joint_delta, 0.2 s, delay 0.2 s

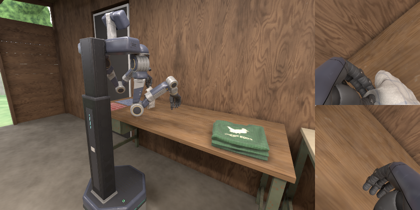R joints 108 -1 -63 125 31 -102 -48, 340 -319 923, 0 0 -100, 97 26 0, 40, tips 15 19 124, 21 74 125, 4 74 125, -13 75 122, -28 77 110. L joints 8 45 -48 111 10 -113 45, 462 42 1037, 0 0 -100, -100 0 0, 0, tips 16 -42 122, 21 -57 125, 5 -56 124, -12 -52 121, -28 -54 110. Torso joints 625. Base. Camera -634 -905 1243, 77 58 -26, 61 -79 2

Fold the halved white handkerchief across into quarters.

R500503499501503499504501t500500500i500500500m500500500r500500500l500500500 L512546485500546480528500t501495498i500505498m500502499r500500500l500500500 T499 B500500500
